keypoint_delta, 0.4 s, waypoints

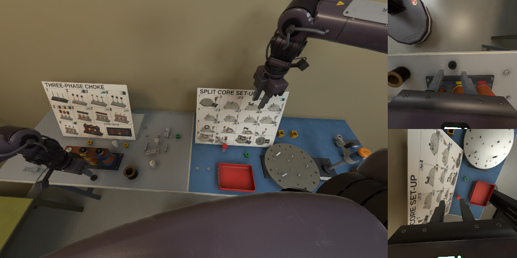R 249 393 401, 0 100 0, 24 0 -97, 33. L -476 621 199, 0 100 0, -99 0 17, 40. Base. Camera 706, 0 82 57, 100 0 0

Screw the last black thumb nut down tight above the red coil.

R500500500 L499569502501500499501500499
